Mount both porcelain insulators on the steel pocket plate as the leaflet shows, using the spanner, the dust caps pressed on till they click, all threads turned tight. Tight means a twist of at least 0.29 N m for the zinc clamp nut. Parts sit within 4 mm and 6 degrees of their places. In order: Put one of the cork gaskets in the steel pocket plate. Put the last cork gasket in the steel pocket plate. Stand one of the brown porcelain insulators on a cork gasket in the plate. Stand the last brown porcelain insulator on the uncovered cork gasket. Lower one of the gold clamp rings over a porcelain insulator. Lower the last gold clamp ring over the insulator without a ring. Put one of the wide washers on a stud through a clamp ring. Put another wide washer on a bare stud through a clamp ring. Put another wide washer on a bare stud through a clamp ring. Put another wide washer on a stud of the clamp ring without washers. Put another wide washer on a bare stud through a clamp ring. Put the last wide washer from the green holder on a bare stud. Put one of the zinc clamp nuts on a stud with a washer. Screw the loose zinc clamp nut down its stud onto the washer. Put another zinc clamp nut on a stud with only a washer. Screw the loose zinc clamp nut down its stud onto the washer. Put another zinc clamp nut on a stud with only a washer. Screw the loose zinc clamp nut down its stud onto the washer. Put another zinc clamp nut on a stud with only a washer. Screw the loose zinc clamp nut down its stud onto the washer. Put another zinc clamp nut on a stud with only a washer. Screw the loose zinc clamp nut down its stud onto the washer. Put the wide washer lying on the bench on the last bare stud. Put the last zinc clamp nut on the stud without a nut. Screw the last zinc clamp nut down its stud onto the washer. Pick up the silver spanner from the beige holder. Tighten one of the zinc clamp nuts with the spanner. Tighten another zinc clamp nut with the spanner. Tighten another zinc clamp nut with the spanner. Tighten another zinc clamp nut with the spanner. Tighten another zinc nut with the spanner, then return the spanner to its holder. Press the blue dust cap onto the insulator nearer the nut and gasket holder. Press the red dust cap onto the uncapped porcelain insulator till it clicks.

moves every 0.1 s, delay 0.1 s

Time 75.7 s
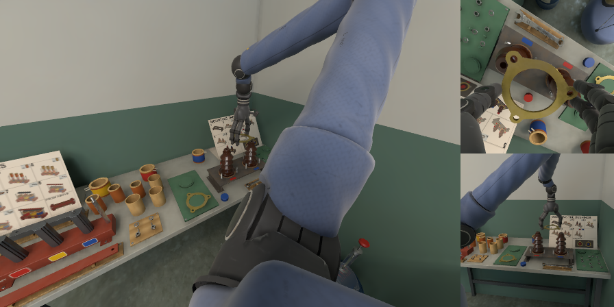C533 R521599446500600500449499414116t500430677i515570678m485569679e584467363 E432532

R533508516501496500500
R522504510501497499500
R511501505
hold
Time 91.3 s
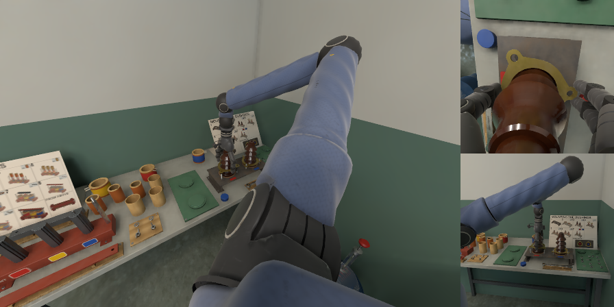C533 R494636431499600497447502585118t500430677i515570679m485570678e585503390 E432532

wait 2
Rt500509501i500493501m500493501
Rt500503500i500498500m500498500
Rt500499500i500501500m500501500
Rt500498500i500502500m500502500
Rt500497500i500503500m500503500
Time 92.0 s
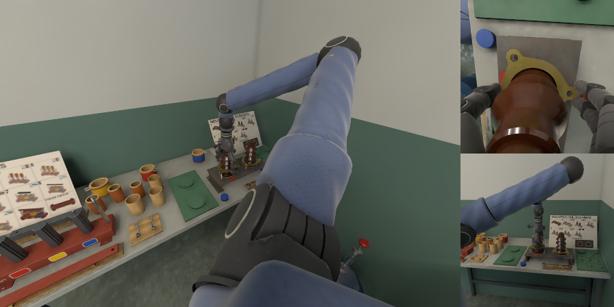C533 R494636431498600497447502585122t500428677i515572678m485572678e585503390 E432532

Rt500496500i500504500m500504500
Rt500486499i500508500m500509500
Rt500475497i500516500m500517500
Rt500480497
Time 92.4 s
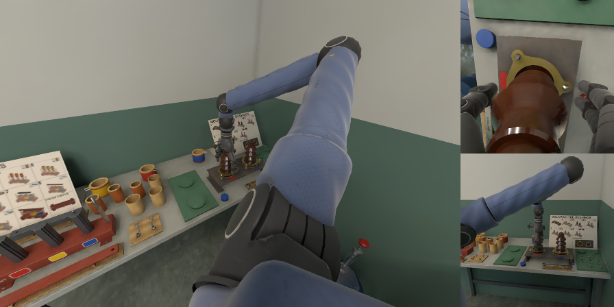C533 R494636431498600497447502585152t500406676i515586678m485587678e585503390 E432532

Rt500494499
R500498499t500503501i500495500m500495500
R500490499t500504502i500488500m500488500
R500479499500500500500t500503501i500489499m500489499e500490495
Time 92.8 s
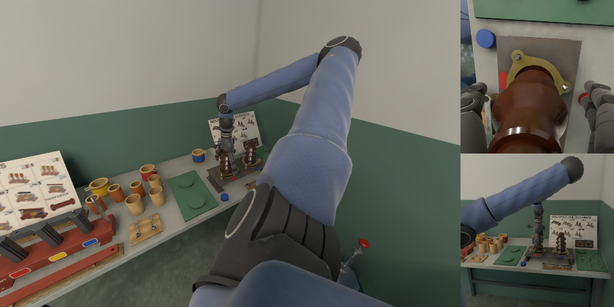C533 R494635431498600497447501585152t500406676i515583679m485583679e585502389 E432532

R500464498i500490499m500490499e501483490
R501453497i500489500m500489500
R500447498i500488500m500488500
R501447499i500488500m500487500
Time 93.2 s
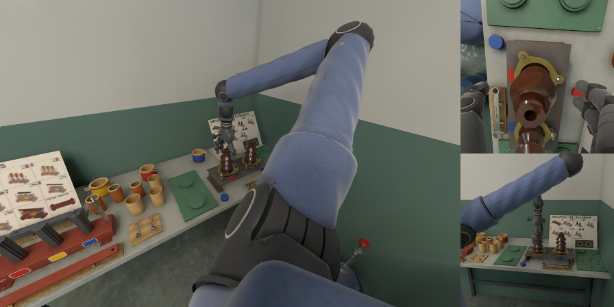C533 R494613431498600498447501585136t500408676i515567678m485567678e587493383 E432532

R506451499500496500500i500488500m500488500
R515456500500491500500i500488500m500488500
R535473501501480499500i500488500m500488500
R554490503502469499500i500488498m500488498
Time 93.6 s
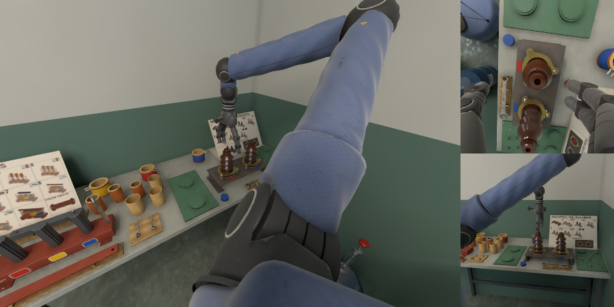C533 R506599432499600499429500570122t500408676i515552678m485552678e591482372 E432532

R559498507502464499500i500488493m500488493e517481468
R556498511501464499500i500488488m500488488e510482474
R553498514501464499500i500487485m500487485e506486479
R552498515501465500500i500489489m500489489e504488482
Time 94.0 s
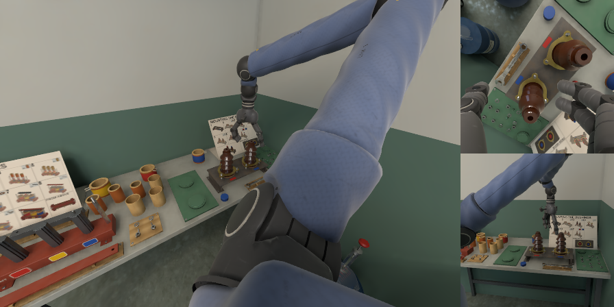C533 R527599437500600500404500528106t500408676i515537666m485537666e598474359 E432532

R553499516501465500500i500490494m500490494
R554501516501464499500i500491498m500491498
R552508515501463499500i500494500m500495500
R547521515501461499500i500495500m500495500
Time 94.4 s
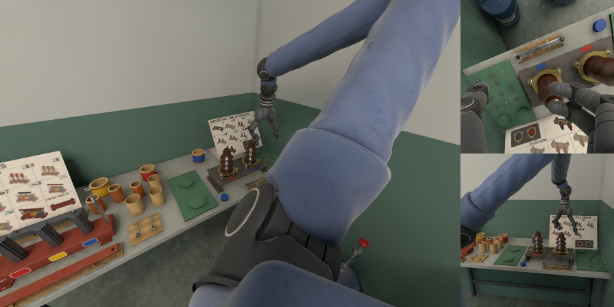C532 R553602446499600499406499465095t500408676i515525660m485526660e598469352 E432532

R540535514501460499500t500504502i500499500m500499500
R532546513501460499500t500505500i500498500m500497500
R526552511502461499500t500512500
R524555510502461499500t500511499
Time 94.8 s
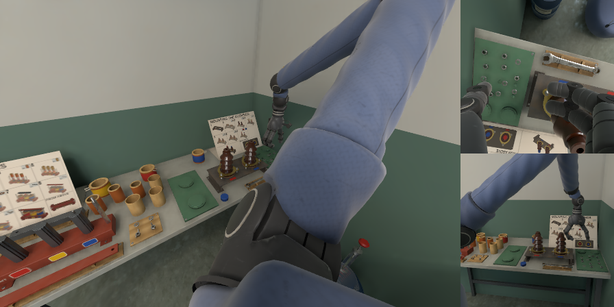C533 R566620451499600499437499422085t500415677i515523660m485523660e596473359 E432532

R524555510501461500500t500514499
R524554510501463500500t500514500
R522550508502466499500t500512500
R516537506502474499500
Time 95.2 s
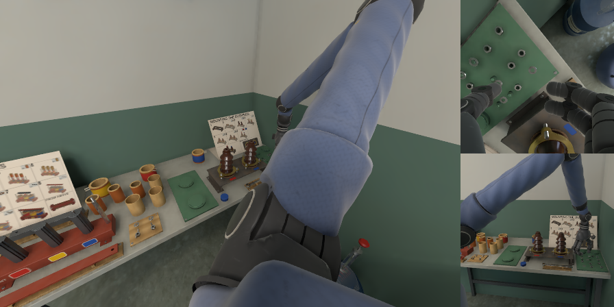C533 R578647456500600499494499400066t500434677i515522660m485522660e591482371 E432532

R508522503502483500500t500502500
R503509500t500499500
Rt500498500
R499499499500500500500t500497500
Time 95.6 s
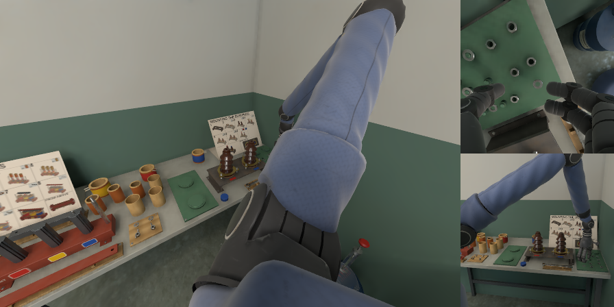C533 R580651456500600500505500400066t500434677i515522660m485522660e590484374 E432532

Rt500493501
Rt500492501i500497499m500498499
Rt500493500i500500499m500501500
Rt500502499i500501500m500501500
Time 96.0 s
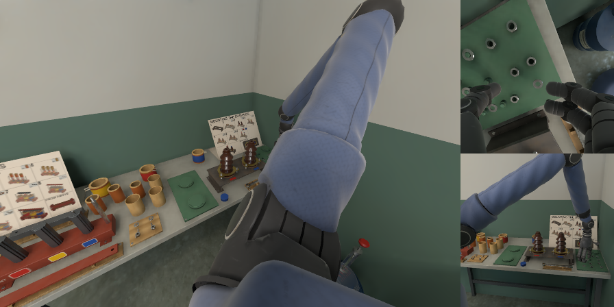C533 R580651456500600500505500400074t500425677i515521659m485522660e590484374 E432532

Rt500503499
hold
Rt500501500
Rt500502500
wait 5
Rt500493501i500498499m500498499
Rt500498502i500496498m500496498
Rt500504503i500494498m500494498
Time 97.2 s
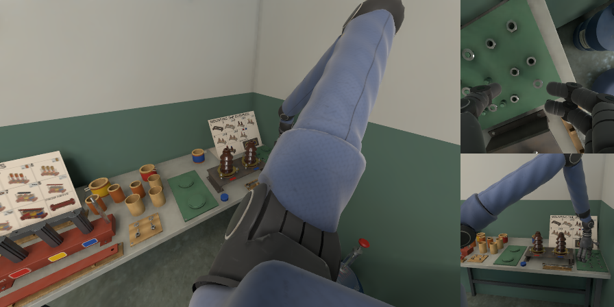C533 R580651456500600500505500400071t500427678i515520659m485520659e590484374 E432532

Rt500507502
hold
Rm500499500
Rt500501500
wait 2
Rt500502499i500504503m500504503
Rt500505499i500516511m500516511
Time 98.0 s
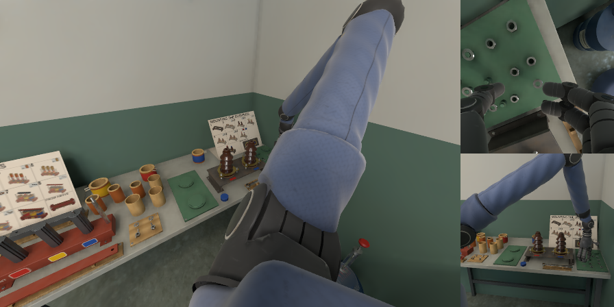C533 R580651456500600500505500400061t500433679i515517658m485517658e590484374 E432532

Rt500503499i500532518m500532518
Rt500506498i500534515m500534515
hold
Rt500502499i500512503m500512503
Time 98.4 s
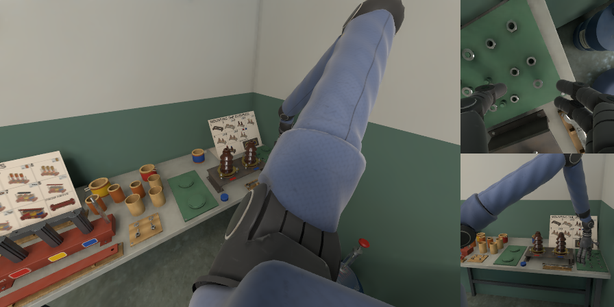C533 R580651456500600500505500400090t500440678i515553677m485553677e590484374 E432532

Rt500502499
Rt500501499
hold
hold
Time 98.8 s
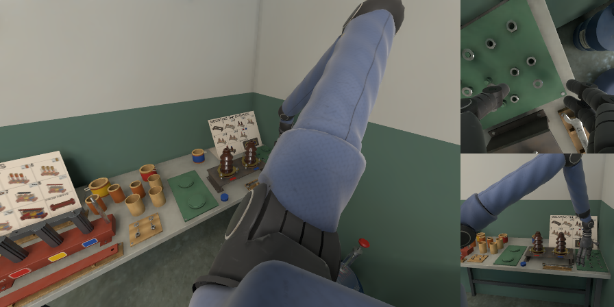C533 R580651456500600500505500400093t500442677i515558678m485558678e590484374 E432532

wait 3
Rt500505500i500496500m500496500
Rt500512498i500489499m500489499
Ri500489498m500489498
Rt500511492i500488492m500488492
Rt500511488i500487485m500487485
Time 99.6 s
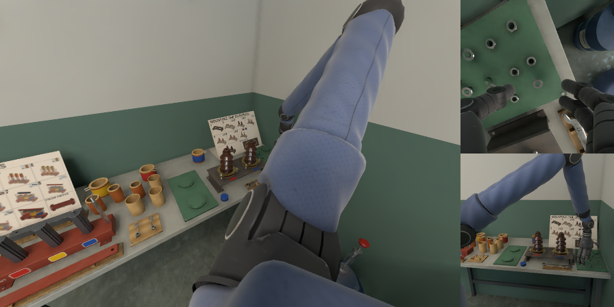C533 R580651456500600500505500400064t500456671i515542673m485543673e590484374 E432532

Rt500512485i500488485m500488485
Rt500510490i500489490m500489490
Ri500490496m500490496
Ri500494499m500491499
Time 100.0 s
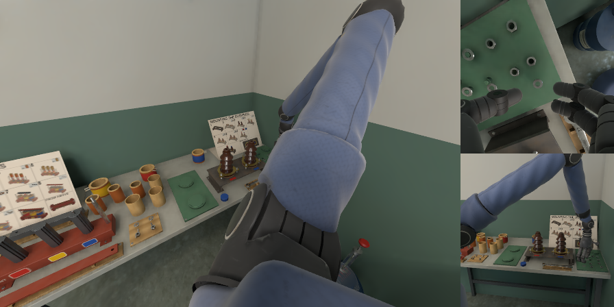C533 R580651456500600500505500400037t500469659i515528660m485528660e590484374 E432532

Rt500502500i500495500
Rt500505500i500495500m500496500
Rt500507500
Rt500503499i500500499m500499499
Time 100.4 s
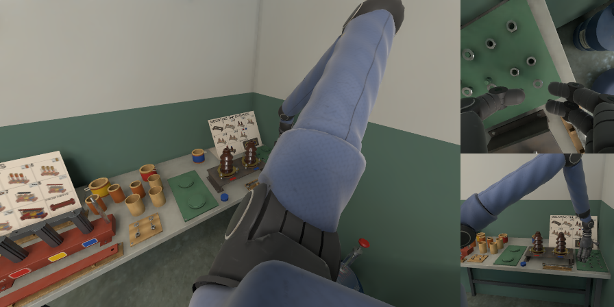C533 R580651456500600500505500400027t500474659i515523660m485523660e590484374 E432532

Rt500504499i500499499m500497499
Rt500499500i500499500m500499500
Rt500501499i500496499m500498499
Rt500499500i500501500m500501500
Rt500501501i500500501
Rt500501501i500501501m500501501
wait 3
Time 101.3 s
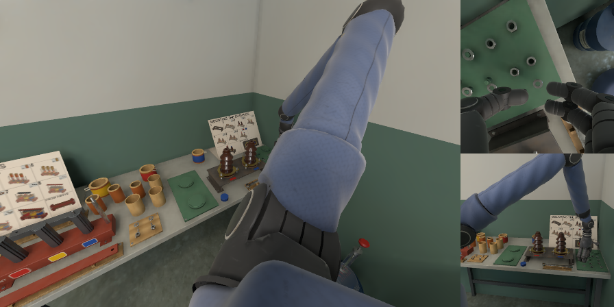C533 R580651456500600500505500400024t500476659i515523660m485523660e590484374 E432532

R499501499
R499504499
R500505499
R500504499
R499503498
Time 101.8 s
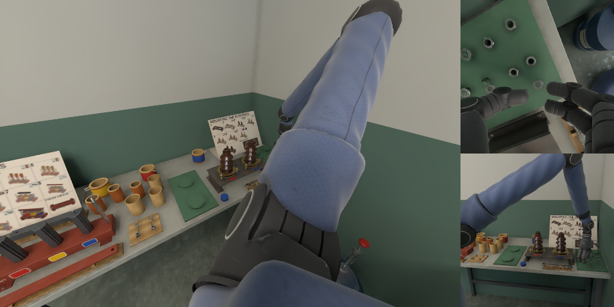C533 R580653456500600500505500400024t500476659i515523660m485523660e590486375 E432532

R499503498
R500504498
R500504499
R500504499
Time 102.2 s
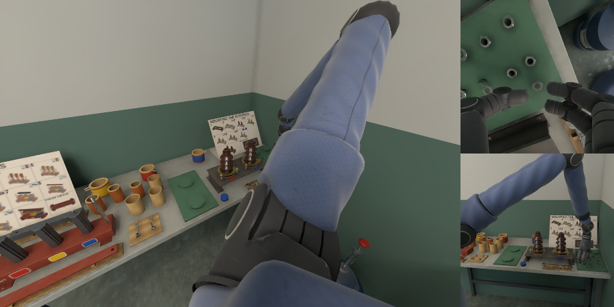C533 R579655456500600500505500400024t500476659i515523660m485523660e590487376 E432532

R499504498
R499505498
R500504499
R500504500
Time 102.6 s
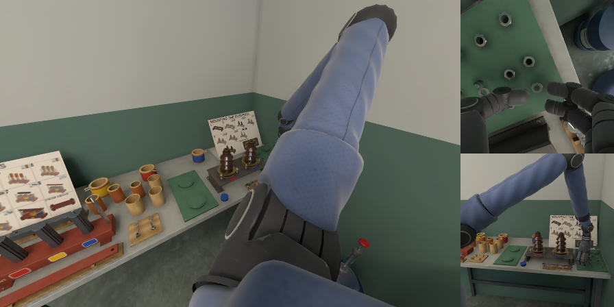C533 R579658456500600499505499400024t500476659i515523660m485523660e590489377 E432532

R500504499
R500504499
R499503499501500500500
R499504499
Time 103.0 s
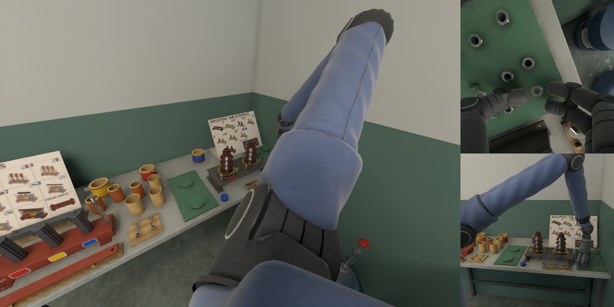C533 R579660456500600500505500400024t500476659i515523660m485523660e591490378 E432532

R500504499
R500504499
R500504499
R500498499
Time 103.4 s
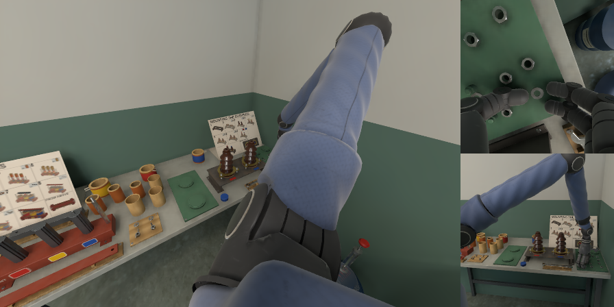C533 R579663456500600500505500400024t500476659i515522660m485522660e591492379 E432532

R500498499
hold
hold
hold
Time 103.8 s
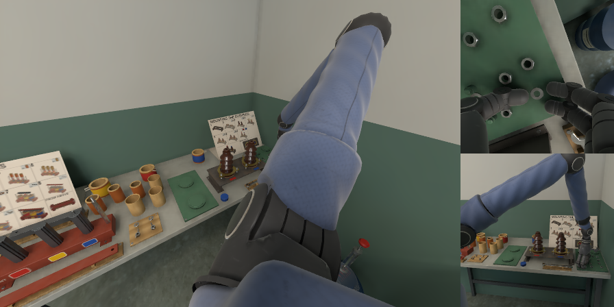C533 R579663456500600500505500400023t500476659i515522660m485522660e591491379 E432532

hold
Rt500501500i500499500m500499500
Rt500505500i500495500m500495500
hold
Rt500504500i500495500m500495500
Rt500503500i500495500m500495500
Rt500503500i500495500m500495500
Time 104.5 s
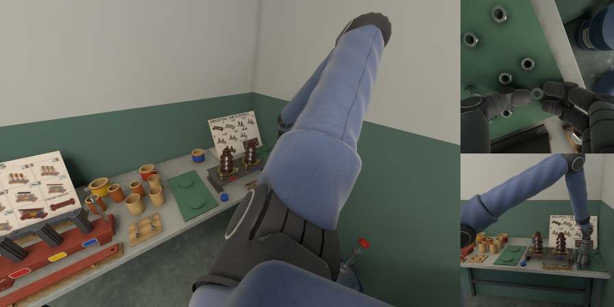C533 R579663456500600500505500400013t500481659i515516660m485516660e591491379 E432532

Rt500503500i500495500m500495500
Rt500504500i500495500m500495500
R500499499t500504500i500495500m500495500
Rt500499500i500495500m500494500
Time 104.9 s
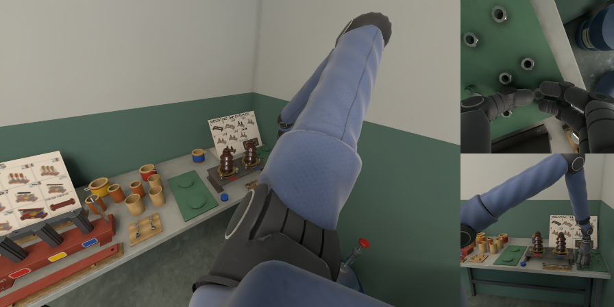C533 R579662456500600500505500400006t500483660i515512661m485512661e591491379 E432532

Rt500501499i500499499m500498499
Rt500504498i500498498m500498498
Rt500505497i500498498m500498498
hold
Rm500497498
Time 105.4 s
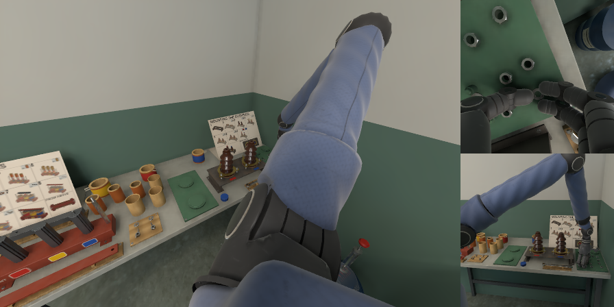C533 R579662456500600500505500400006t500483659i515512661m485512661e591491379 E432532

hold
hold
R500495499
R498489499500499500500
R489479498500497500500
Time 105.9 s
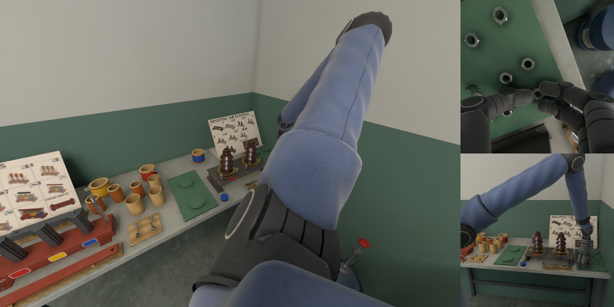C533 R578660456500600500506500400006t500483659i515512661m485512661e590490378 E432532

R478470496500494500500
R464463495500490499500
R454462494499487500500
R450463494499485500500
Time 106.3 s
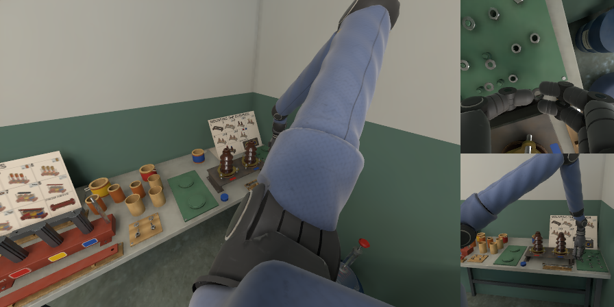C533 R565646454500600500520500402006t500483659i515512661m485512661e585480374 E432532

R452465494500486500500
R462472495499489500500
R476480497499493500500
R488491498
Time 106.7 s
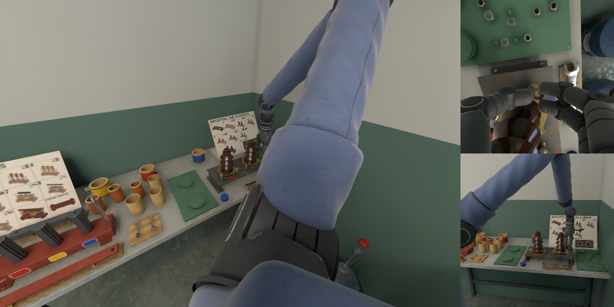C533 R548634452501600500536499407006t500483659i515512661m485512661e577471372 E432532

R497497499500499501500
hold
hold
hold
